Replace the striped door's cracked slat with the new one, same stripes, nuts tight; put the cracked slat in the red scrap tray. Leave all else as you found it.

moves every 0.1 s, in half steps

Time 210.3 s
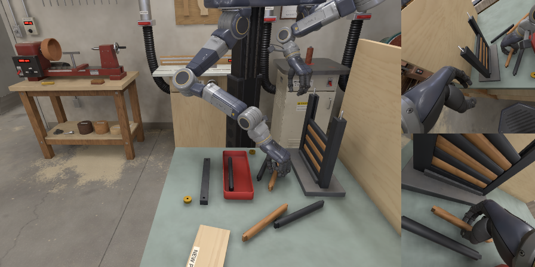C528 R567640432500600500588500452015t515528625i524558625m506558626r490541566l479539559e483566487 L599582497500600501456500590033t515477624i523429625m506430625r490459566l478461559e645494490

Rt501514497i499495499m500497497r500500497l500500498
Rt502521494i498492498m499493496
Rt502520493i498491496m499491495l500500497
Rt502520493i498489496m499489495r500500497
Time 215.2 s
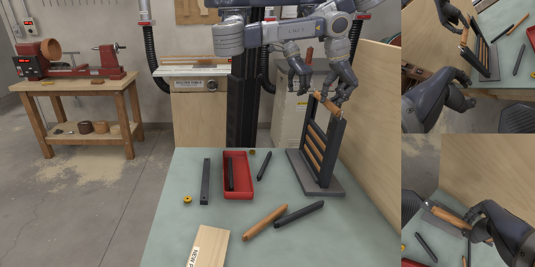C528 R602572437466594504593535492012t515531624i524557625m507558625r490543556l478541551e518521440 L599582497500600501456500590033t515477624i523429625m506430625r490459566l478461559e645494490

R499500506504500499500
R501502504504500499500
hold
R504500502
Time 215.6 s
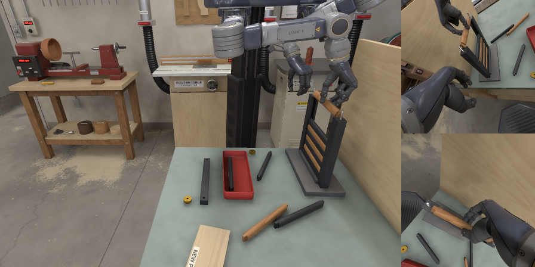C528 R602572437466594506594535492012t515531624i524557625m507558625r490543556l478541551e518522440 L599582497500600501456500590033t515477624i523429625m506430625r490459566l478461559e645494490

R506500501
R506500501500500497500
R504498502501500494500
R501498502499500486500t502521493
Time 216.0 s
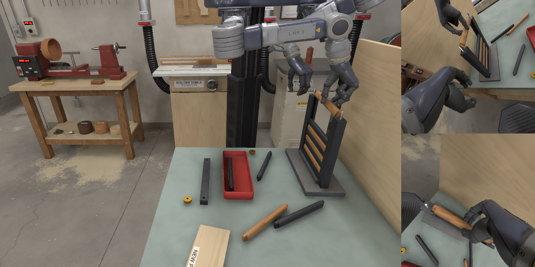C528 R603572437468594507594533492012t515531624i524557625m507558625r490543556l478541551e518523440 L599582497500600501456500590033t515477624i523429625m506430625r490459566l478461559e645494490

R496498501497500477500
R491498502496500473500
R490500500495500471500
R491502502496500473500
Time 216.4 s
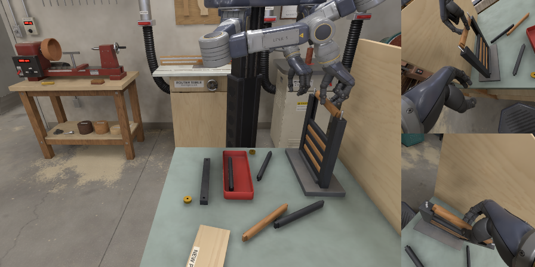C528 R602573437487599504599514492012t516531625i524557625m507557625r490543556l478541551e508530444 L599582497500600501456500590033t515477624i523429625m506430625r490459566l478461559e645494490

R490504503497500474500
R493508503499500483500
R498510504e486512508
R501508504
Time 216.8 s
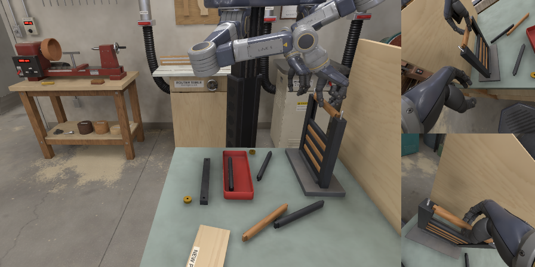C528 R601574437500600503600501492012t515531624i524557625m507558625r490543556l478541551e501537448 L599582497500600501456500590033t515477624i523429625m506430625r490459566l478461559e645494490

hold
hold
hold
R500518503
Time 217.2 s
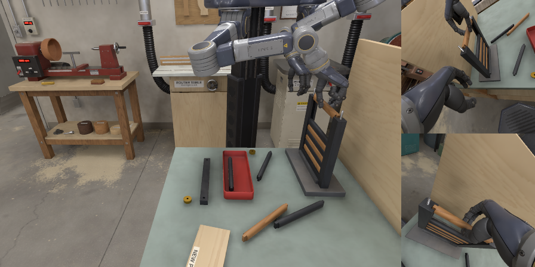C528 R601575437499600503600501492012t515531624i524557625m507558625r490543556l478541551e501537448 L599582497500600501456500590033t515477624i523429625m506430625r490459566l478461559e645494490

R501542502
R501562502
R500572503e497536515
R500564503e500530513
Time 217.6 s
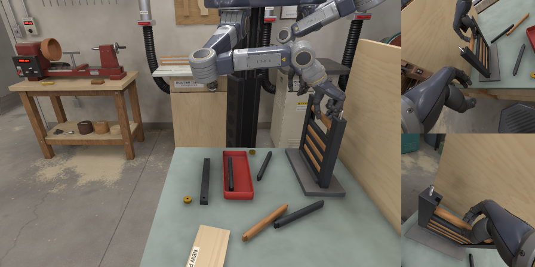C528 R602587437499600503600501492012t515531624i524557625m507558625r490543556l478541551e500543451 L599582497500600501456500590033t515477624i523429625m506430625r490459566l478461559e645494490

R500546503e500522510
R501524504e501512504
Re503504500
hold
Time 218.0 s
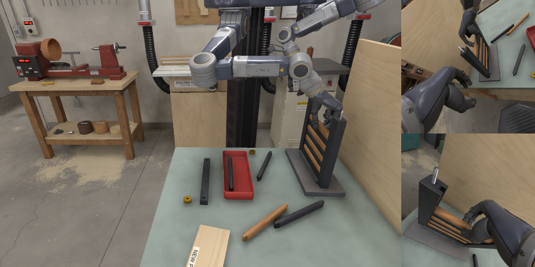C528 R602594437499600503600501492012t515531624i524557625m507558625r490543556l478541551e500546452 L599582497500600501456500590033t515477624i523429625m506430625r490459566l478461559e645494490

hold
Rt501515496i498492497m499494498
R500496503t500505499i499497499m500498499
Rt500499500i500501500m500501500
R501494502t500498500i500502500m500502500
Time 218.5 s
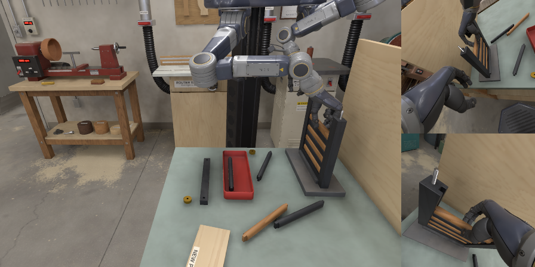C528 R602594437499600503600501492014t515529625i524558625m507559625r490543556l478541551e500546452 L599582497500600501456500590033t515477624i523429625m506430625r490459566l478461559e645494490

R501478502t500497500i500503500m500503500
R500462503t500496500i500504500m500504500
R494452505499500498500t500491500i500513500m500512500r500498503l501499503
R486454508499504498500t500494500r500497504l500499503e486476498
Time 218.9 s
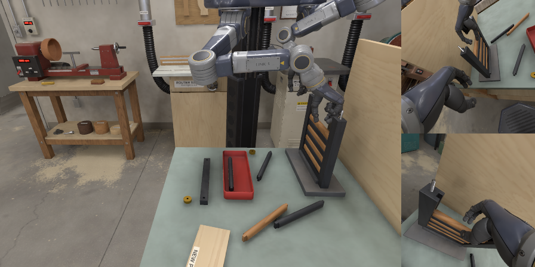C528 R601588437499600503600501492021t515526625i524562625m507562625r490543556l478541551e500544451 L599582497500600501456500590033t515477624i523429625m506430625r490459566l478461559e645494490

R471478508500510500500i500508500r500499505l501498506
R453510512498514501500r500499503l500499503
R437538517498518501500
R424554520500522500500r500500502l500500502
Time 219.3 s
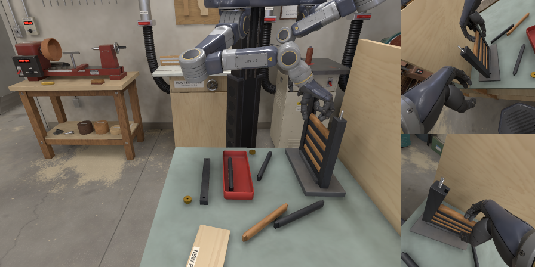C528 R593586439500600502599501483036t515521625i524572625m507572625r490541561l478539556e490544458 L599582497500600501456500590033t515477624i523429625m506430625r490459566l478461559e645494490

R417560521500524500500t500501500r500500502e429532583
R415562522497524500500r500500502e433526592
R418564523498524501500r500500502l501500502
R422568522498522501500r500500502
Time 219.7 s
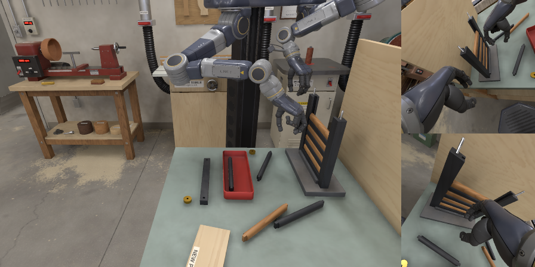C528 R573602443501600501593500464035t515521625i524572625m507572625r490540564l478539558e475551478 L599582497500600501456500590033t515477624i523429625m506430625r490459566l478461559e645494490

R433578518498518501500r500500502
R443586515498516501500
R460592511498512501500
R478590508500506500500
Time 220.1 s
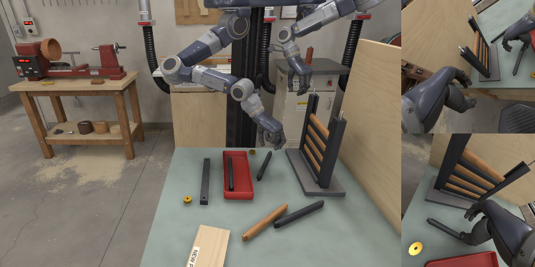C528 R561618446501600500588500453035t515522625i524572625m507572625r490540566l479539559e471557496 L599582497500600501456500590033t515477624i523429625m506430625r490459566l478461559e645494490

R490570503
R494546502498502501500
R500522503
hold
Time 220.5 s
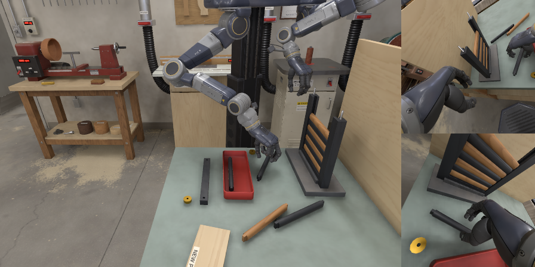C528 R559632446500600500587499451035t515522625i524572625m507572625r490540566l479539559e472560498 L599582497500600501456500590033t515477624i523429625m506430625r490459566l478461559e645494490

hold
hold
hold
hold
R501516502500498500500t500506500i500495500m500495500
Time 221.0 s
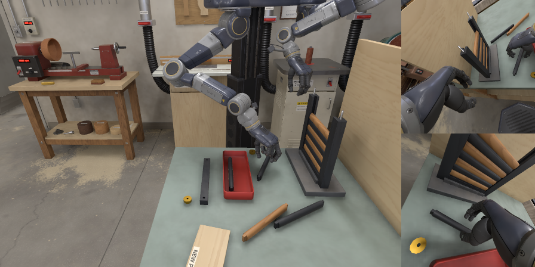C528 R559632446500600500587499451035t515522625i524572625m507572625r490540566l479539559e472560498 L599582497500600501456500590033t515477624i523429625m506430625r490459566l478461559e645494490

R501532502
R503536503500498500500t500506500i500495500m500495500
R503530503500498500500t500506500i500495500m500495500
R500518503t500505500i500495500m500495500
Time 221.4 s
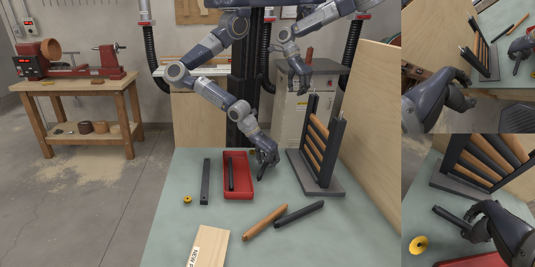C528 R559639446500600500588500453022t515529625i524566626m507566625r490540566l479539559e474561497 L599582497500600501456500590033t515477624i523429625m506430625r490459566l478461559e645494490

R500504503500498500500t500505500i500495500m500495500
Rt500506500i500494500m500495500
Rt500506500i500494500m500494500
Rt500505498i500498499m500498499
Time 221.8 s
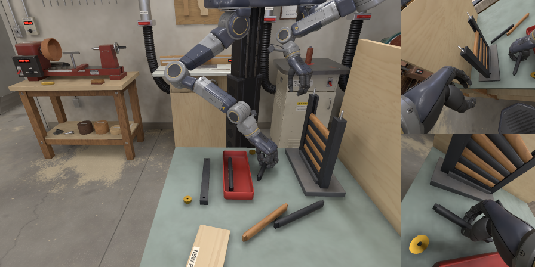C528 R559640447500600500589500454014t515532625i524561626m507561626r490540566l479539559e474561496 L599582497500600501456500590033t515477624i523429625m506430625r490459566l478461559e645494490

Rt501513495i499495497m499495497r500500498l500500499
Rt502520492i498492496m499492495r500500497l500500497
Rt502521492i498490496m499491495l501500497
Ri498490497r500500497
